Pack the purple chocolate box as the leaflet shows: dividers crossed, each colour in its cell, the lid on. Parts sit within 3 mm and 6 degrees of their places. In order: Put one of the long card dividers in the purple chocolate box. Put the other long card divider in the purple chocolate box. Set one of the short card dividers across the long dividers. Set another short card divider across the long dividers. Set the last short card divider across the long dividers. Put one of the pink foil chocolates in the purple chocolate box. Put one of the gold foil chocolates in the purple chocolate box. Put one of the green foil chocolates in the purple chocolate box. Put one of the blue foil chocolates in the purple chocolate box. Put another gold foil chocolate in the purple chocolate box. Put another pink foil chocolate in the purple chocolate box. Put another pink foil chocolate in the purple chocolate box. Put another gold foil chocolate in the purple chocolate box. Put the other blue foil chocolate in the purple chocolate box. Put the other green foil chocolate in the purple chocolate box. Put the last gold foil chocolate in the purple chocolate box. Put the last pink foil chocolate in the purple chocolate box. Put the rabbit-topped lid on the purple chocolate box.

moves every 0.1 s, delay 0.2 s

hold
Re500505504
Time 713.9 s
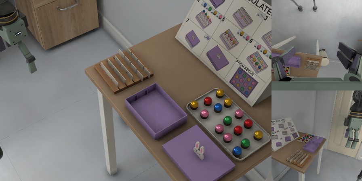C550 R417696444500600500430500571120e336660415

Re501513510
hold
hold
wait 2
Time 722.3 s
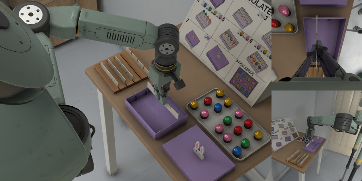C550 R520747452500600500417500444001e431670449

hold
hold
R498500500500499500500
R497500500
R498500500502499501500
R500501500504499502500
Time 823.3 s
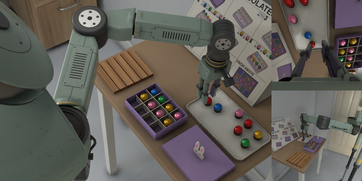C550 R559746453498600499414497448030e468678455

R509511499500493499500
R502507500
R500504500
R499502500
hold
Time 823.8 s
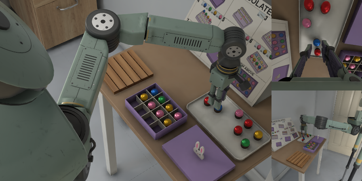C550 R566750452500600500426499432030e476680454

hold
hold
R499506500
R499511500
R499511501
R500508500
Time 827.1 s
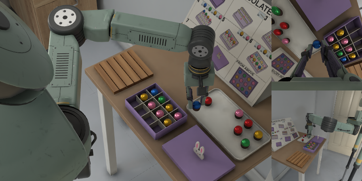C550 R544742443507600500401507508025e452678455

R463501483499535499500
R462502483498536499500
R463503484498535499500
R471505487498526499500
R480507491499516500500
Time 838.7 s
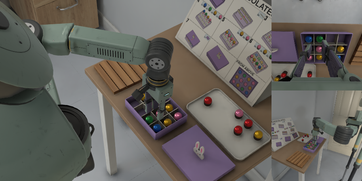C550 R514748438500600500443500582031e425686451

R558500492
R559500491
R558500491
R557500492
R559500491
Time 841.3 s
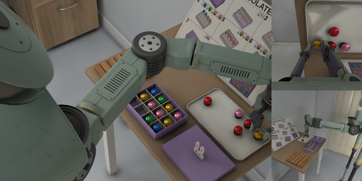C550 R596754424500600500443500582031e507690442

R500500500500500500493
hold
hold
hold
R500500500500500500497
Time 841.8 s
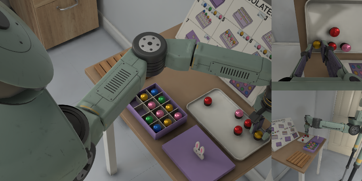C550 R596755424500600500443500582025e507690442

hold
hold
R500492500500500500496
R498484501500500500508
R490473503
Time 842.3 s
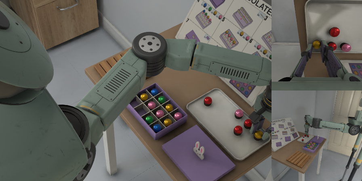C550 R596755424500600500443500582025e507690442

R479469505
R464476508
R452487511
R445495513
R443499513
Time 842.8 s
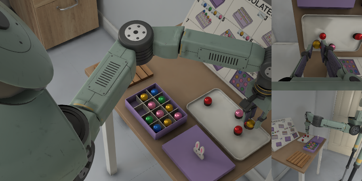C550 R587743426501600500443500582025e499684447

R442501514
R442501514
R443500514
R444500513
R443501513
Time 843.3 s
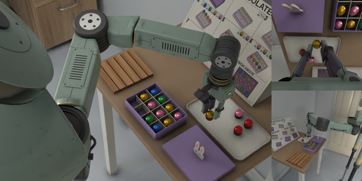C550 R557742434501600500443500582025e469682456

R441501514
R443500513
R442501513
R445502513e445508482
R450503512
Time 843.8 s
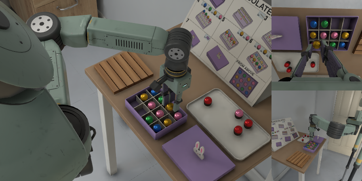C550 R524742443501600500443500582025e437682454

R464505509
R480507505
R491508502
R498506501
R500503500
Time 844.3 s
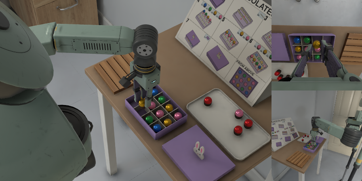C550 R505745448500600500443500582025e415686446

R501502500
hold
hold
hold
R500506500
R500511500
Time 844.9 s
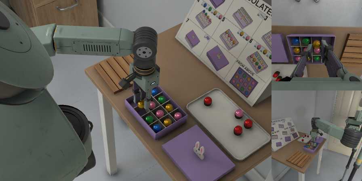C550 R505746448500600500443500582025e414687446

R500514500
R500513500
R500510500
R500506500
hold
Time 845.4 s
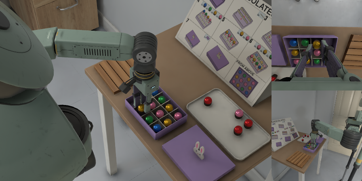C550 R505751448500600500443500582025e414689446

R500501500500500500510
hold
hold
hold
hold
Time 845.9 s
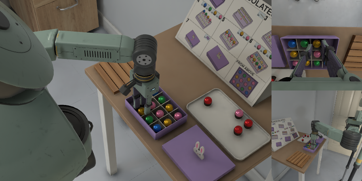C550 R505753448500600500443500582028e414690446

R499500500500500500492
hold
R500500500
hold
hold
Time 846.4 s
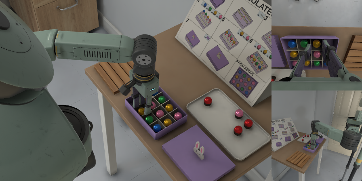C550 R504753448500600500443500582030e414690446

hold
R502492500500500500503
R507484500
R522480500500498500500
R538482500500497500500
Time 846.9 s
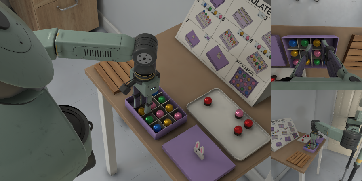C550 R505751448500600500443500582029e414690446

R552489500500497500500
R560496499500496500500
R561500499500496500500
R563500499500496499500
R562501500501496499500
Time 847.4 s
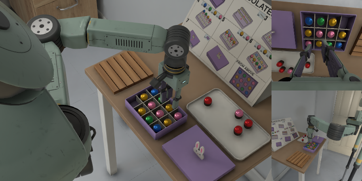C550 R529745447499600500438500578030e436685454

R562501500501496499500
R563500500501496499500
R562501500500496499500
R559504500500496499500
R555507500501497499500
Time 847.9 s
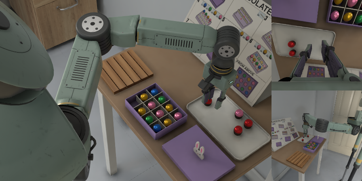C550 R563744446499600500432500574030e470684456

R539510500501498499500
R521513500
R508511502
R502507501
R500504501
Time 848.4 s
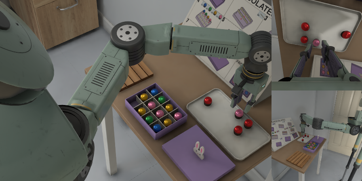C550 R584749445500600499429500571030e493687450

R499503500
hold
R500501500
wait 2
R501505501
R502510501
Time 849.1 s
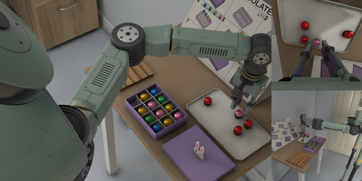C550 R584751446500600500429500571030e493688450

R501512500
R500509500
R500505500
hold
hold
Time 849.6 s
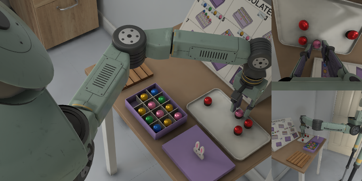C550 R584755446500600500429500571030e494691450

R500500500500500500494
hold
hold
hold
R500500500500500500497
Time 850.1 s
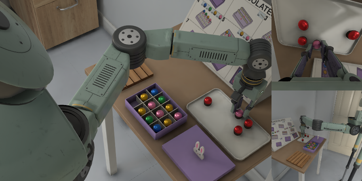C550 R584755446500600500429500571026e494691450

hold
R500500500500500500496
R500500500500500500508
hold
hold
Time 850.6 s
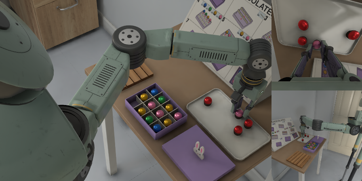C550 R584756446500600500429500571025e494691450

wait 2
R500492500
R498482500
R489472501501501501500
R477468503501502502500
R462476504501502502500
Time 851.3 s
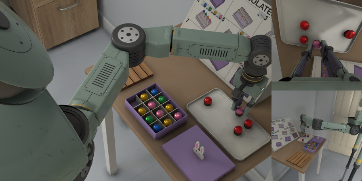C550 R584752446500600500429500571025e493689450

R449488505502503502500
R442496505502504502500
R440499505501503503500
R440500505501503503500
R440501506501504503500
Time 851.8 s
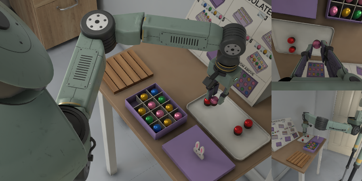C550 R559742449498600504434495575025e473682455

R440501506502504503500e445500497
R439500506502503503500
R439500505502503503500
R440500505501503502500
R442502505501503502500
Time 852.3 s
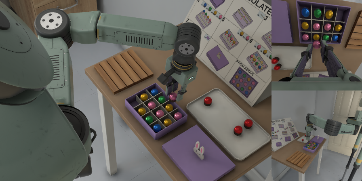C550 R530742452495600508438490578025e443680455

R445504505501503502500
R460506504501502502500
R478507503501501502500
R491507501
R497506500
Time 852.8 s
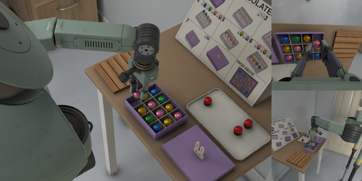C550 R501743455492599511443486581025e416680446

R500504500
hold
R500501500
hold
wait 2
R499505501
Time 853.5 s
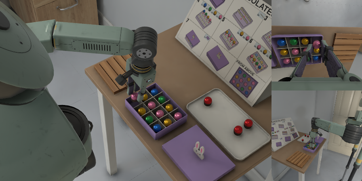C550 R499746455491599512443485581025e414681445

R499511501
R499514501
R500513500
R500509500
R500505500
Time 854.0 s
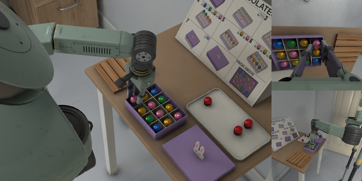C550 R499750456491599512443485581025e414683445

hold
R500501500500500500510
hold
hold
hold
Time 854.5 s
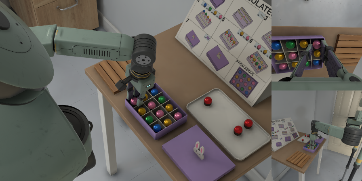C550 R499752455491599512443485581027e414684446

hold
R500500500500500500492
hold
hold
hold
hold
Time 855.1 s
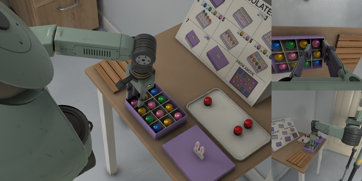C550 R499752455491599512443485581033e414684446

R500496500497500497500
R500493500494500495500
R500491500492500494500
R501491499492500495500
R501494500495500497500
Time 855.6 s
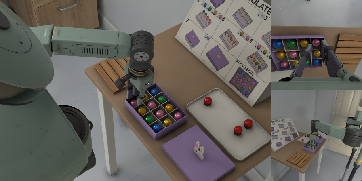C550 R499751455495600508443491581027e412685444

R500497500
R499498500
hold
hold
hold
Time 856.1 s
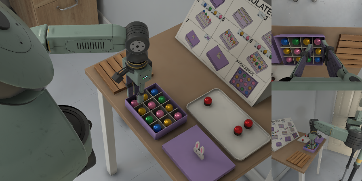C550 R499748455500600500442500582027e410687443

R501492499500498500494
R503483497500495500500
R510475490500486500500
R519472481500476500500
R528481472500470500500
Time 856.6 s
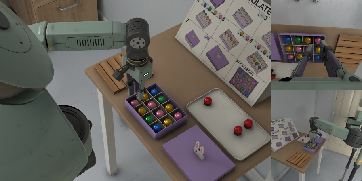C550 R500743454500600500437500578021e410685443

R535491464500466500500
R537499462500466500500
R538500462500466500500
R538500462500466499500
R538500462499466499500
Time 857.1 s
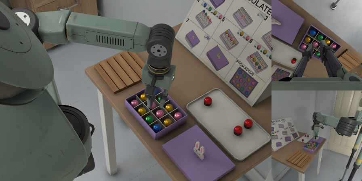C550 R516736437499600501405499531021e425674448

R538500461499465499500e550491508
R538500462500465500500e553501509
R537501463500467499500e552501505
R535502465500469499500e551507503
R526503474499478499500e537508501
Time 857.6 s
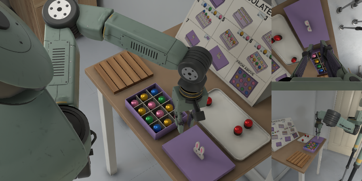C550 R536736416499600501405499469021e451667453

R517505483499487499500e524504499
R507505492e510503500
R502504498
R500503501
R500502501500500500500
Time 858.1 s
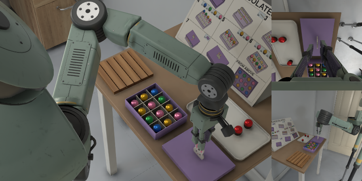C550 R546738405500600500417500444021e469669453

hold
R500501500
hold
hold
R498508500
R496517500
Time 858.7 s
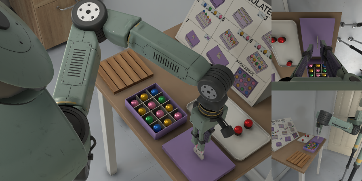C550 R546739406500600500417500444021e469670453

R497530500
R499537500
R500532500
R500518500
R500507500
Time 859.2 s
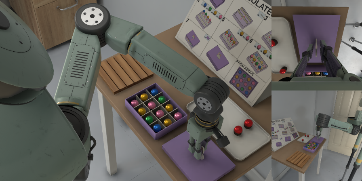C550 R545753406500600500417500444021e470675454

hold
R500500500
R500500500
R500500500500500500479
hold
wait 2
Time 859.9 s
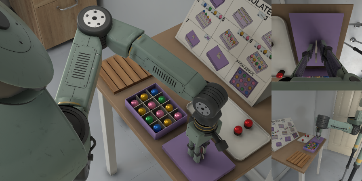C550 R545756406500600500417500444021e471678455

hold
hold
hold
hold
R500499500
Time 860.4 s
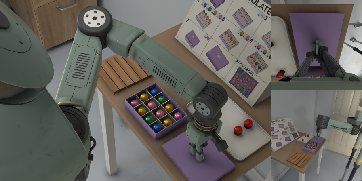C550 R545756406500600500417500444003e471678455

R500492500
R500483501
R498470506
R495461513
R488468527
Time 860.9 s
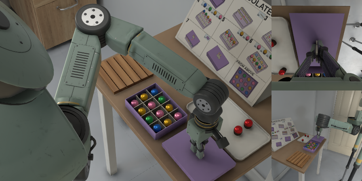C550 R545752406500600500417500444003e470676454

R483481540
R479492550
R478497554500499500500
R476500555
R476501555
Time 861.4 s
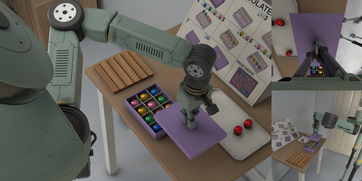C550 R539739423500600500417500444003e454672454

R478504553
R480506549
R486510533
R492512518501499501500
R498510507
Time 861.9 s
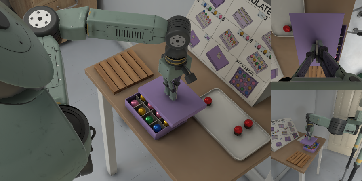C550 R527740451500600499418500443003e436676453

R500506501
R500504499
R500502500
R500501500
hold
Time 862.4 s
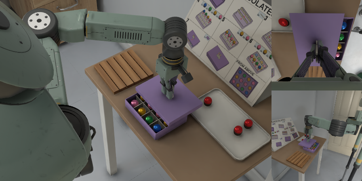C550 R525745456500600500418500442003e435678453

hold
hold
R496500497
R491501492
R484502487500500502500
R479503483500500504500
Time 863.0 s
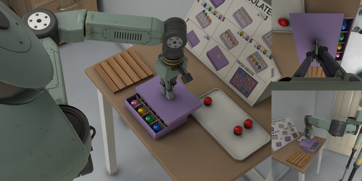C550 R524745455499600500418500442003e435678453

R482503485
R487503490500500502500
R492502495
R495501499
R497500501
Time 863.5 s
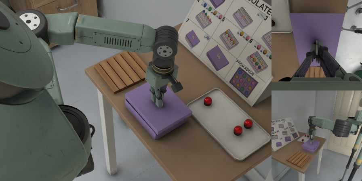C550 R516746449496600501418497442003e428677451

R499501501499500499500
R499502500500500497500
R499504500500500496500
R499506500
R500508500
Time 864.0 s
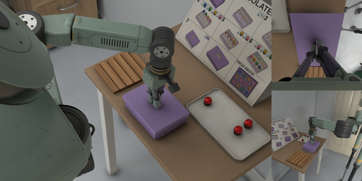C550 R514747449497600500418498443003e426678450

R500507499
R500506499
R500504500
hold
hold
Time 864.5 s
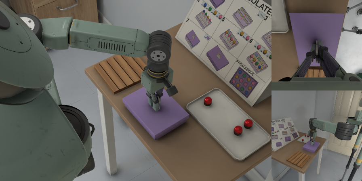C550 R514750448499600500418500443003e424680450

R500502500500500500516
hold
hold
hold
hold
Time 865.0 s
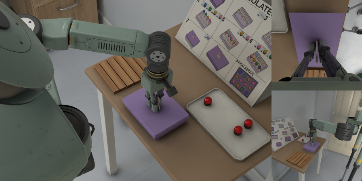C550 R514751449500600500418500443016e424681450

hold
R500495500500500500528
R500487500
R500472500
R500456500
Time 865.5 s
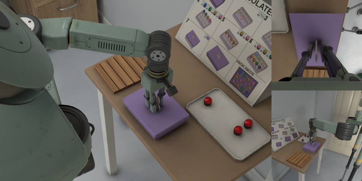C550 R514750448500600500418500443026e424680450

R495450494
R488453483
R485461478
R486471479
R490483485
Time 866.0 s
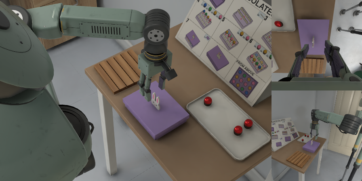C550 R511727444500600500418500443050e421670446

R494490491
R497496496
hold
R500500500
hold
